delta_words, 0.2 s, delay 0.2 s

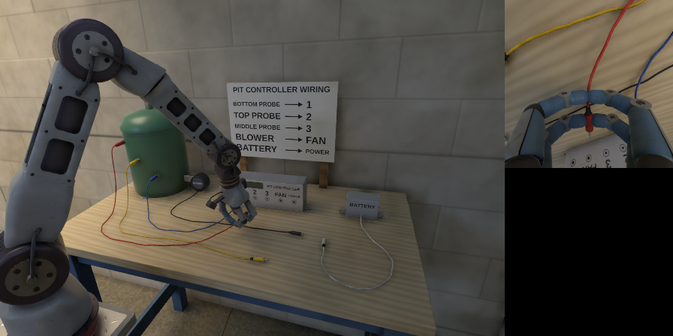R -69 511 813, 10 98 18, -71 -6 70, 0, tips 19 -7 130, 18 6 130, -18 10 129, -18 -11 129. Base. Camera 556, -2 38 93, 100 6 0

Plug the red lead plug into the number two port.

R right 17 down 9 away 85 tipnear 3 ccw 24 tipleft 17t500515487i500475480m500477484r500523484 B500500500
